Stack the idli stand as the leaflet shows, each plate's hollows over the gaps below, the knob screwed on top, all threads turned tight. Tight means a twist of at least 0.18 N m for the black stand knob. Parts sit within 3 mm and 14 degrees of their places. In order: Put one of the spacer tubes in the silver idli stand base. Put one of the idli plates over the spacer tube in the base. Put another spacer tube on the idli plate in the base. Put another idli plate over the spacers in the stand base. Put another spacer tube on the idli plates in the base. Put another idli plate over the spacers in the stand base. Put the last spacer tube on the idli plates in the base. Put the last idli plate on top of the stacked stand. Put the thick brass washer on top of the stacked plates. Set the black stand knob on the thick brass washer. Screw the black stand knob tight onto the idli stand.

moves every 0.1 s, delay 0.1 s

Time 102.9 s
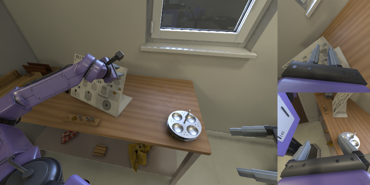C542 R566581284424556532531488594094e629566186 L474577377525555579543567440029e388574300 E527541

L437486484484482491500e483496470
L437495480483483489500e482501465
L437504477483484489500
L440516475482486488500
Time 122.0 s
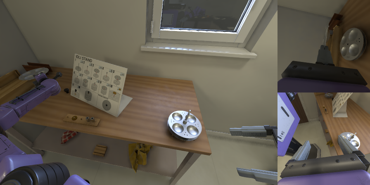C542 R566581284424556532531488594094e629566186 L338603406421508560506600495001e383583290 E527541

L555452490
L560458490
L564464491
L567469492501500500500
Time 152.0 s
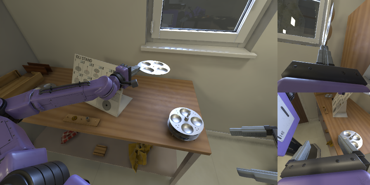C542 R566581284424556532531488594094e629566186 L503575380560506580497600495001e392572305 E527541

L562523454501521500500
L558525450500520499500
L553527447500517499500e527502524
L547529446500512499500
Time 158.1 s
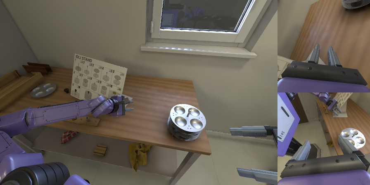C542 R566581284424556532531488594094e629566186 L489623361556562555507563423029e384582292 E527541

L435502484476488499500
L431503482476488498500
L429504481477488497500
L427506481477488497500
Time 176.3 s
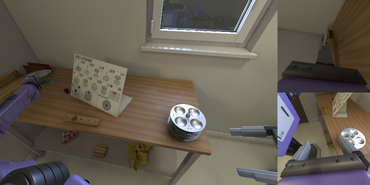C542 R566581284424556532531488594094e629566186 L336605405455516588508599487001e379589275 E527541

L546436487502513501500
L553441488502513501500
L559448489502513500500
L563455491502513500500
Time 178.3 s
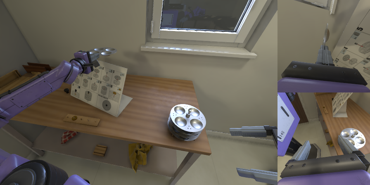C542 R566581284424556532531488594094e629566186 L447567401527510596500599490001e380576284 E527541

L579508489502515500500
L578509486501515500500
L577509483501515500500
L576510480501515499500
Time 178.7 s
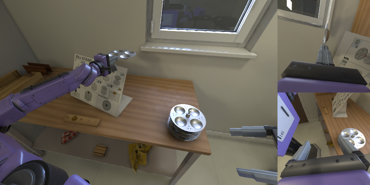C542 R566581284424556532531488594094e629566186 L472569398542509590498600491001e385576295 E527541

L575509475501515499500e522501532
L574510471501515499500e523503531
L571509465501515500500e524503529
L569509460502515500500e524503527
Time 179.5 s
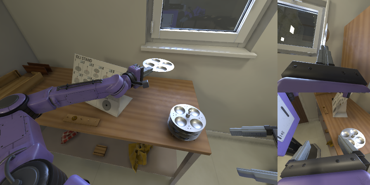C542 R566581284424556532531488594094e629566186 L518576378569507572496600494001e400577314 E527541

L548512437501515500500
L543513434501515500500
L537517432501515500500
L532522432501515499500
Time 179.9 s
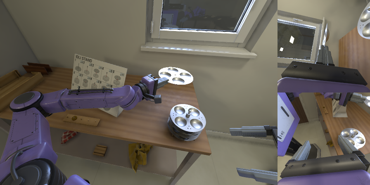C542 R566581284424556532531488594094e629566186 L535580359580506559495600496001e407579319 E527541

L525529436501513499500
L519535444501511499500
L512538457
L507537470500504500500
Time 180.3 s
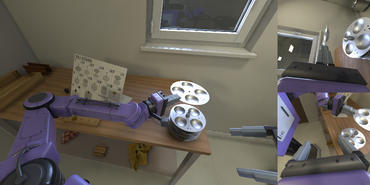C542 R566581284424556532531488594094e629566186 L544588338588505547495600497001e412583322 E527541

L504533482500502500500e505523499
L502529490
L501522496
L500516498
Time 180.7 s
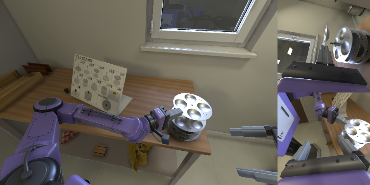C542 R566581284424556532531488594094e629566186 L546599331590505544495600497001e415590323 E527541

hold
L500505500
hold
hold
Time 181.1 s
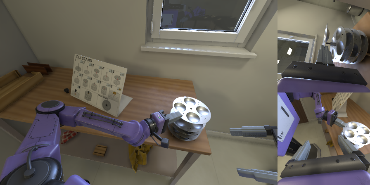C542 R566581284424556532531488594094e629566186 L546603330590506544495600497001e415593322 E527541

hold
L499501500
L499503500
L499505500
L500506501
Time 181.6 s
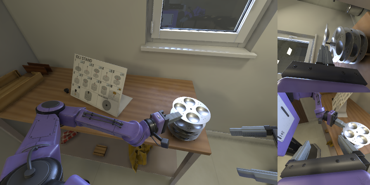C542 R566581284424556532531488594094e629566186 L546604330590506544495600497001e415593322 E527541

L500508500
L500510500
L501512500
L501513500
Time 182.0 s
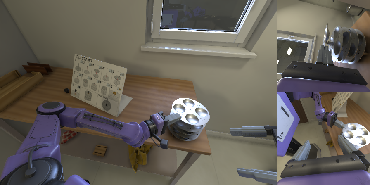C542 R566581284424556532531488594094e629566186 L546607330590506544495600497001e415594322 E527541

L501511500
L500508500
L498504499
L498503499
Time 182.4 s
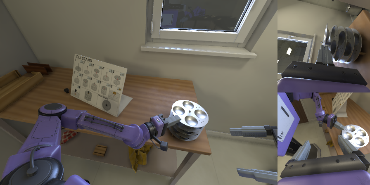C542 R566581284424556532531488594094e629566186 L546610330590506544495600497001e415596321 E527541

L498503499
hold
L500502500
hold
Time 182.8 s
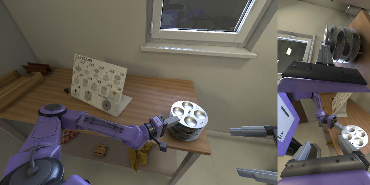C542 R566581284424556532531488594094e628566186 L546611330590506544495600497001e415596321 E527541

hold
hold
L500502500500500500515
L498504499
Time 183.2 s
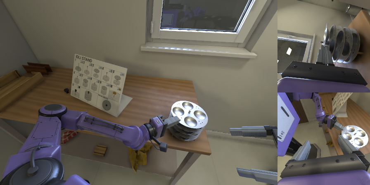C542 R566581284424556532531488594094e629566186 L546612330590505544495600498003e415597321 E527541

L490503495
L481501491
L478495492502503502500
L480489497503506505500
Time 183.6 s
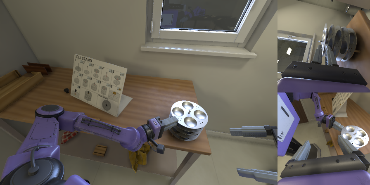C542 R566581284424556532531488594094e628566186 L542612329590506544495600498016e412596320 E527541

L480486508506511509500
L478486516507515512500
L474490522508517514500
L472492523508517514525
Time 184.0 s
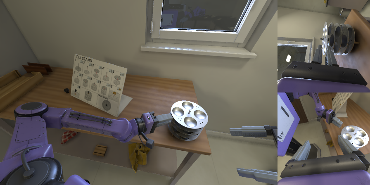C542 R566581284424556532531488594094e628566186 L536609331594513533485599505016e403588315 E527541

L476494520507515511500
L481494516505511507500
L487496511504509505500
L489497510503507505500
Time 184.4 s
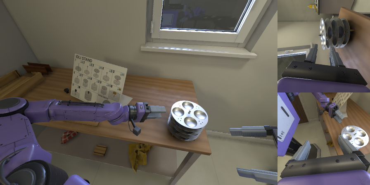C542 R566581284424556532531488594094e629566186 L528607337596522519474595516041e396577310 E527541

L490498509503507505500e503467499
L487499511504507506500e505461498
L481500515505509508500e508452496
L474501521507512511500
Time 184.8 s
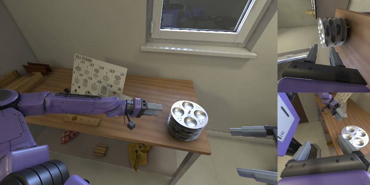C542 R566581284424556532531488594094e629566186 L525607340596527512471593522041e396568309 E527541

L467502524508514513500
L463503525509516515500
L460504524509517516500
L459504523509518516500
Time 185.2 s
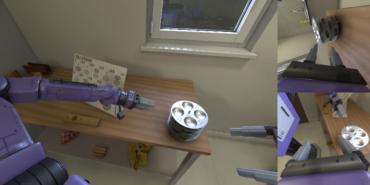C542 R566581284424556532531488594094e629566186 L515607347592539500463586535041e399552307 E527541

L458505522509519516500
L458506520510519516500
L457507519510519516500
L457508517509519516500
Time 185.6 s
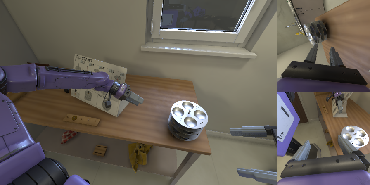C542 R566581284424556532531488594094e629566186 L502609354583554487459575551041e404542306 E527541

L456508516509519516500
L455508514509518517500
L454509513509518517500
L453509512509518516500
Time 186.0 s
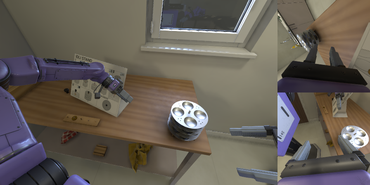C542 R566581284424556532531488594094e629566186 L487611359569569478459562567041e408539306 E527541

L453509510509519516500
L452509509510519516500
L452509508510519516500
L451509506509519516500
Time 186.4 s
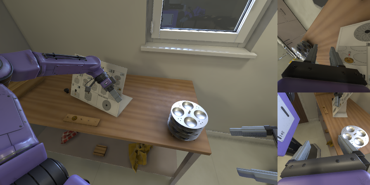C542 R566581284424556532531488594094e629566186 L472613362551582474465548581041e410536306 E527541

L451509505509519516500
L451510503509519516500
L451510502510519516500
L451510501510519516500
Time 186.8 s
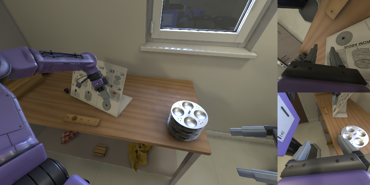C542 R566581284424556532531488594094e629566186 L456616363531591474476534591041e411534305 E527541

L451510499510519516500
L452510498509518516500
L452511497509518516500
L452511496509519516500e502486486
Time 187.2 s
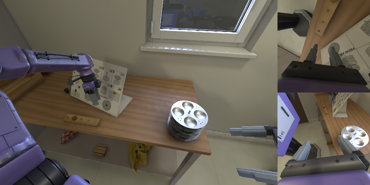C542 R566581284424556532531488594094e629566186 L441619363511597480491521597041e410532302 E527541

L453511495510519516500e510480485
L453511493510519516500e520473485
L454511492509518516500e527471486
L455511491509518516500e529473487
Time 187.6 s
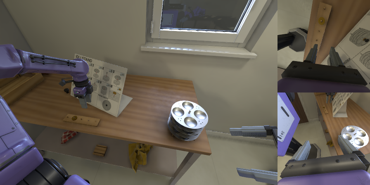C542 R566581284424556532531488594094e629566186 L426623361490599491508510599041e412526297 E527541

L456513490509519515500e529477489
L457515489509519515500e532480493
L460519489509518515500e539483500
L465521490509517515500e549488509
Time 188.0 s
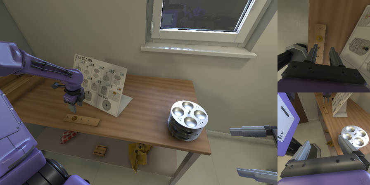C542 R566581284424556532531488594094e629566186 L411627358473596504527503596041e421519294 E527541

L474521492508515513500e553494517
L484520496507513510500e550500520
L492514498e536503516
Le520503510
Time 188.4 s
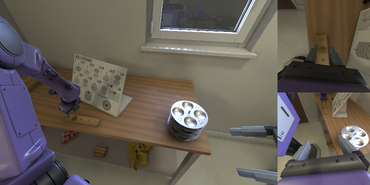C542 R566581284424556532531488594094e628566186 L403634356462591518542500591041e436516298 E527541

hold
hold
hold
L500500500500500501500
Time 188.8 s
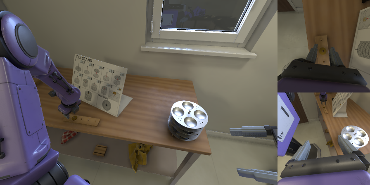C542 R566581284424556532531488594094e629566186 L402635356461590519544500590041e441517300 E527541

hold
hold
hold
L500507500
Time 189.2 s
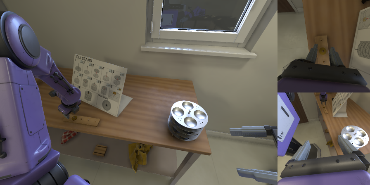C542 R566581284424556532531488594094e629566186 L402635355460590519544500590041e442517300 E527541

L500514500
L501518500
L501518500
L501515500
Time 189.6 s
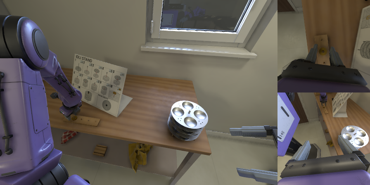C542 R566581284424556532531488594094e629566186 L403639355460590519544500590041e443519303 E527541

L500511500
L500507500
hold
hold
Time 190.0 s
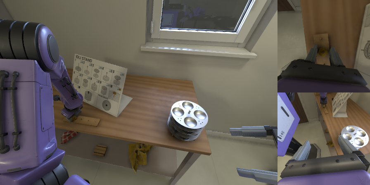C542 R566581284424556532531488594094e629566186 L403643356460590519544500590041e446521307 E527541

L500500499500500500460
hold
hold
L500500500
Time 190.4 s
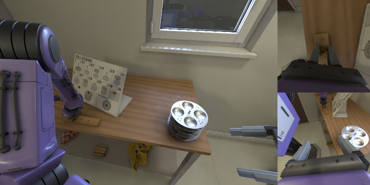C542 R566581284424556532531488594094e629566186 L403643355460590519544500590029e446522307 E527541

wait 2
L500490500
L503480500
L515475499500501500500
L530477499500502500500
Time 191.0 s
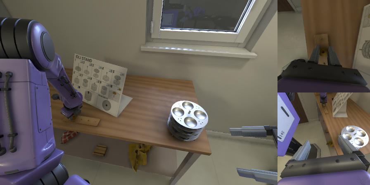C542 R566581284424556532531488594094e629566186 L403640355460590519544500590029e445520305 E527541

L548482501500505500500
L560486503500507500500
L568488504500511500500
L571489504500513499500
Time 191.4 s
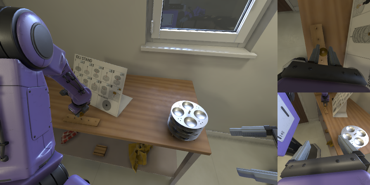C542 R566581284424556532531488594094e629566186 L418634356461590522549500587029e450515299 E527541

L572489504500516499500
L572489505499517499500
L572488505499518500500
L573487505500518500500e509496489
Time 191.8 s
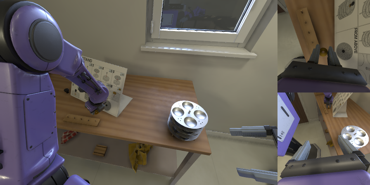C542 R566581284424556532531488594094e629566186 L441630358466590528563500577029e458513294 E527541

L573486504500517499500e508497490
L572484503500515499500e509498492
L572483502500512499500e512500494
L570483501500510499500
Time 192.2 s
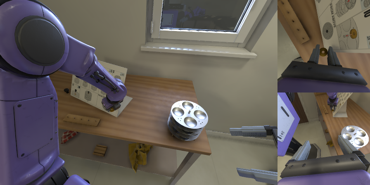C542 R566581284424556532531488594094e629566186 L464625359471590534576500565029e461512290 E527541

L565484500500511499500
L557485499500513500500
L552486498500518500500
L549486497500521500500
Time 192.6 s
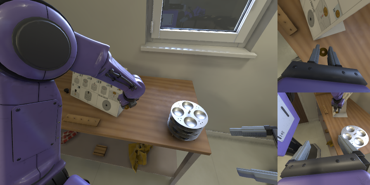C542 R566581284424556532531488594094e628566186 L484620359476590537584500554029e465512289 E527541

L550486496500524499500
L551485495500525499500
L555483494500525499500
L558482492500525500500
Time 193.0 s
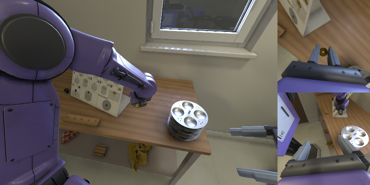C542 R566581284424556532531488594094e629566186 L501616358486590542595500531029e465512288 E527541

L562480489500525500500
L564479486500525500500
L565478483500525499500
L565479481500525499500
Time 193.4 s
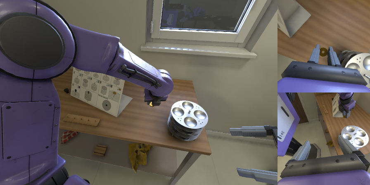C542 R566581284424556532531488594094e629566186 L520609355498590544600501504029e465512290 E527541

L562480479500525499500
L559482477500525500500
L555484476500525500500
L552486475500525500500
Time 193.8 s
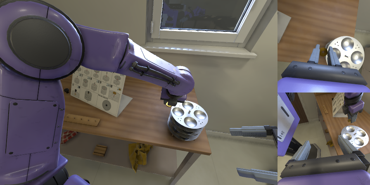C542 R566581284424556532531488594094e629566186 L540603348510590543597501476029e468514292 E527541

L547490475500524499500
L542495477500524499500
L533502482499521499500
L524508487499517499500
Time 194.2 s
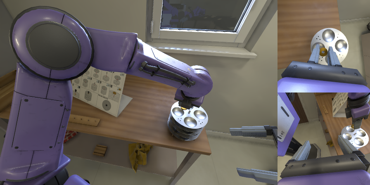C542 R566581284424556532531488594094e629566186 L556600341521590539587501451029e470517295 E527541

L514511493500511499500
L507511496500506500500
L502508498
hold
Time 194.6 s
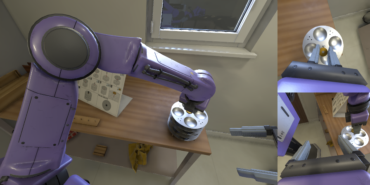C542 R566581284424556532531488594094e629566186 L560603338526590535580500440029e472519298 E527541

hold
hold
hold
L503500505
L507501509
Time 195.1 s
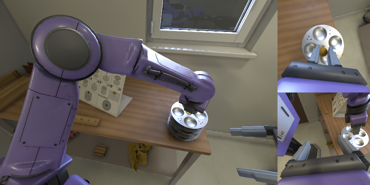C542 R566581284424556532531488594094e629566186 L560604338526590535580500440029e472520299 E527541

L509502512
L508502511
L506503508
L503504504
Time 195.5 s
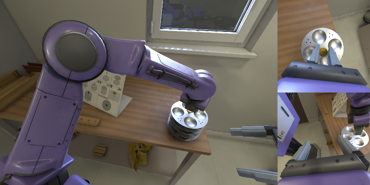C542 R566581284424556532531488594094e628566186 L563605341526590535580500440029e474522300 E527541

L501506502
L500508500
L500510500
L500511500
